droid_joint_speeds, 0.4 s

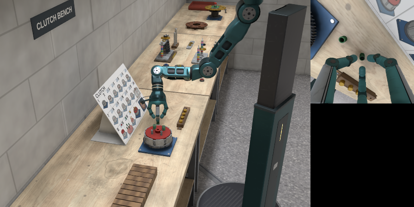R joints -36 24 66 40 -94 86, 387 308 899, 0 0 -100, 66 -75 0, 30, tips 0 -23 152, 20 12 153, -20 11 152. Torso joints 826. Base. Camera -763 1592 1905, 59 -65 -47, -75 -67 -2

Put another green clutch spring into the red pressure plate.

[0.00, 0.02, -0.12, 0.00, 0.08, -0.06, 0.85, 0.000, 0.008, 0.000, -0.011, -0.007, 0.000, 0.010, -0.005, 0.000, 0.000, 0.000, 0.000, 0.000]
